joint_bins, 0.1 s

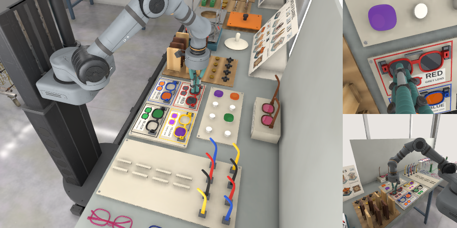R joints 26 -70 46 89 -14 52 0, 507 221 22, 1 0 -100, 50 -87 0, 9. Torso joints 730. Camera 657 -666 768, -20 67 -72, 96 28 0

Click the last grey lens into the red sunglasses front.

128 128 129 128 128 128 128 19 128
